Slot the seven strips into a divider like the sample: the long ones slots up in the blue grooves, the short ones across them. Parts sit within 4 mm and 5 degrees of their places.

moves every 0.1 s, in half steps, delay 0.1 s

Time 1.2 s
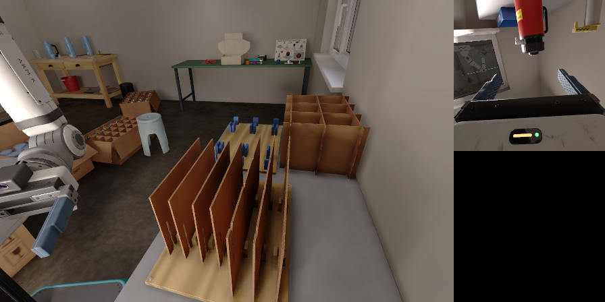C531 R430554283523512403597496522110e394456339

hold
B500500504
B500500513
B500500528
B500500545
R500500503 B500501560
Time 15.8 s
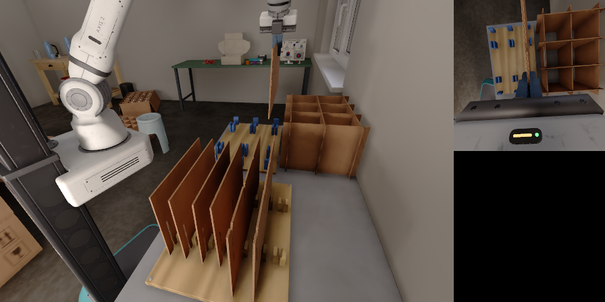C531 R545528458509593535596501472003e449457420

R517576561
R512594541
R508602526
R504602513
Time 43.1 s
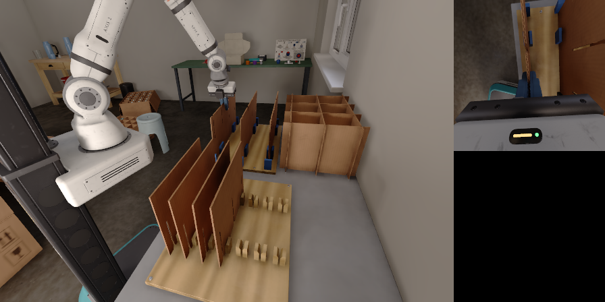C531 R495586486507595530596501472003e441457439

hold
hold
hold
R500494500
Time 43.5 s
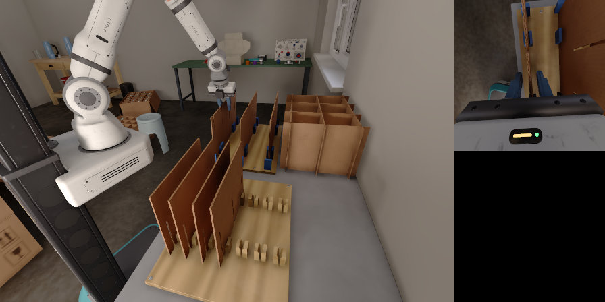C531 R495587486507595530596501472028e441457439

R501480499
R501460499
R499434499
R496416487
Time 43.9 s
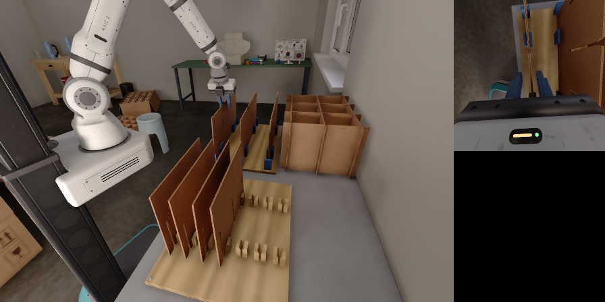C531 R495582486507595530596501472028e439455438

R488416461
R485434434
R487462413
R493484402
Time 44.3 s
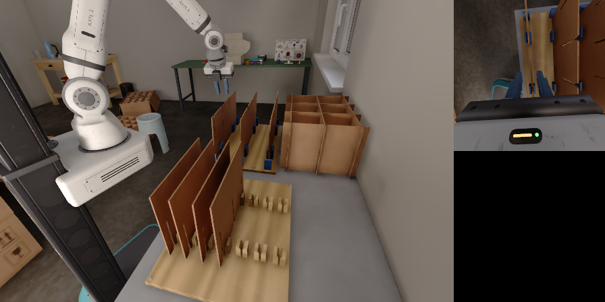C531 R493565478508595530596501472028e427447428

R504496397
R512500396
R514502396
R517502396
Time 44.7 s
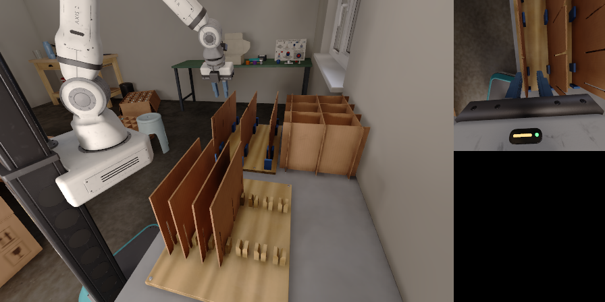C531 R493563456507595531596501472028e422445419

R517502396
R517502396497500500500
R519502394
R519502394
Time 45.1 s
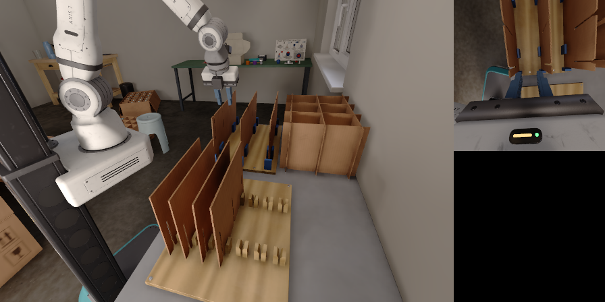C531 R496563434508595531596501472028e423444412

R519502394
R517500396
R517500396
R517502396
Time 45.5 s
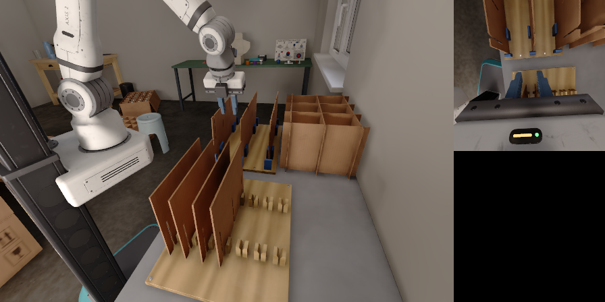C531 R500563411508595531596501472028e426446405

R519502394
R514502396
R507504397
R499510400497500500500
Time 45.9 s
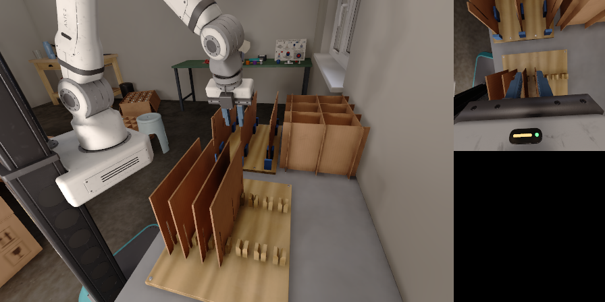C531 R503563388508595531596501472028e431449396

R491522406
R487530425
R490530454
R495524480499500501500
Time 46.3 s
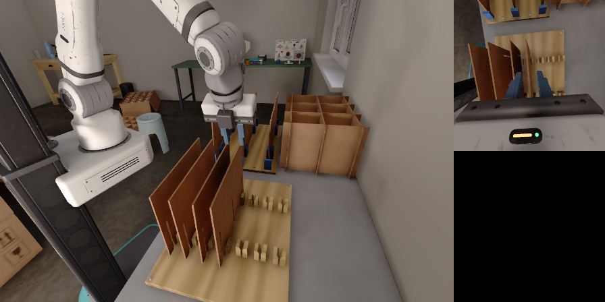C531 R502567368508595531596501472028e435452387

R497512494
hold
hold
hold
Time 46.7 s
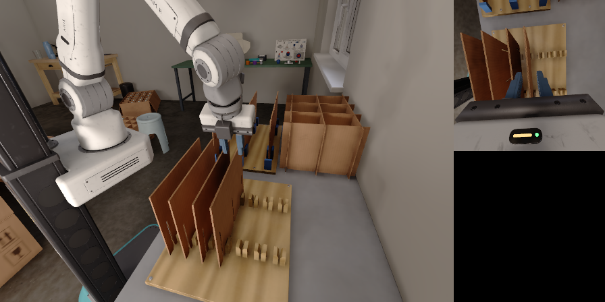C531 R501571365507595530596502472028e436454384

R501508501
R501520501
R501534501
R500546503
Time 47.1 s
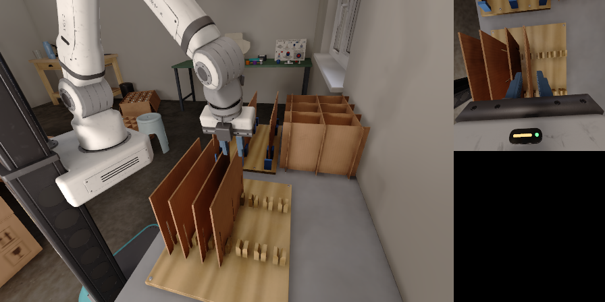C531 R501573365507595530596501472028e437454384

R499552501
R500550500
R501536499
R500522500
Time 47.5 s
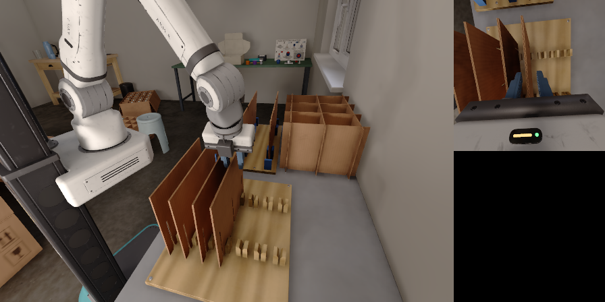C531 R501583366507595530596502472028e443458381

R500510500
hold
hold
hold
